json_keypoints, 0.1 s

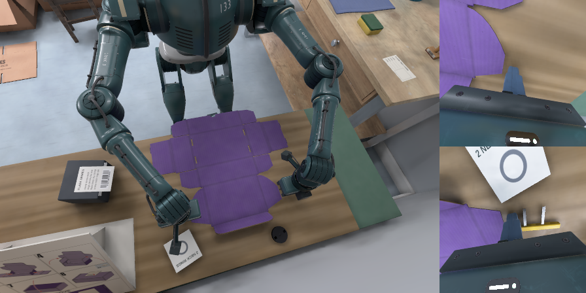R 633 -182 786, 6 1 -100, 0 -100 -1, 0. L 639 175 790, 10 1 -100, 1 100 1, 0. Base. Camera 684 -130 1463, -35 17 -92, 25 97 8
{"right": {"points": [625.4, -182.6, 905.6, 633.2, -171.8, 785.9, 633.2, -191.8, 785.8]}, "left": {"points": [627.2, 174.6, 909.7, 638.8, 185.3, 790.3, 638.5, 165.3, 790.1]}, "base": [0.0, 0.0, 0.000]}

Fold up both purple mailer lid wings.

{"right": {"points": [625.3, -175.8, 896.4, 632.5, -164.3, 776.7, 632.5, -184.3, 776.5]}, "left": {"points": [627.0, 167.5, 901.0, 637.9, 177.5, 781.5, 637.5, 157.5, 781.5]}}
